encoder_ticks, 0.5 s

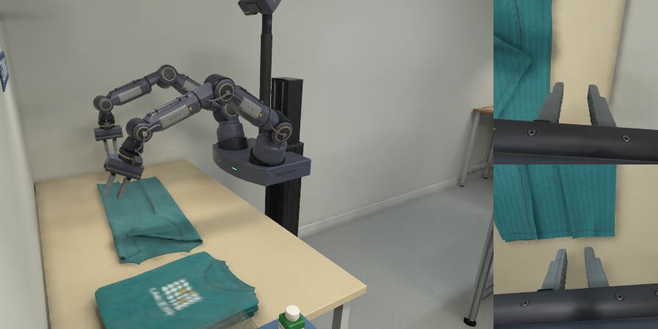R joints 3 55 -1 53 -20 74 100, 624 -260 161, -6 1 -100, 99 -12 -6, 22. L joints -6 59 -16 52 -3 43 -99, 743 222 169, 44 -5 -90, 89 -11 44, 30. Torso joints 558. Base. Camera 976 1317 625, -54 -78 -32, -83 56 1
2079,2677,2040,2657,1823,2893,3185,22,1984,2721,1871,2639,2015,2536,921,30,558,0,0,2048

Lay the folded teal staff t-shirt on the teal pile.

2079,2676,2040,2658,1823,2892,3185,22,1968,2660,1865,2759,2006,2479,927,30,558,30,0,2048
